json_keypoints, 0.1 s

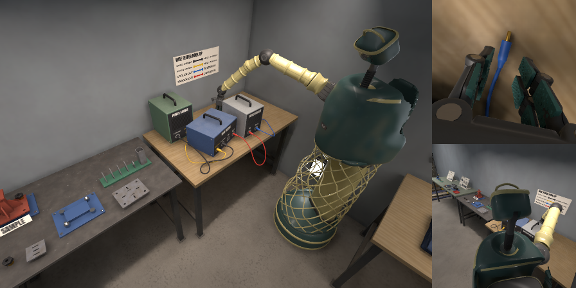R 763 -752 53, 11 -6 -99, -45 -89 0, 38. Base. Camera 1042 998 1124, -11 -76 -64, -99 14 1
{"arm": {"points": [749.7, -745.1, 172.3, 776.5, -725.8, 53.3, 750.3, -777.7, 53.2]}, "base": [0.0, 0.0, 0.000]}

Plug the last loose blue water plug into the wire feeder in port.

{"arm": {"points": [748.2, -745.8, 148.8, 773.8, -730.0, 30.0, 752.0, -775.0, 29.8]}, "base": [-0.2, 0.0, 0.000]}
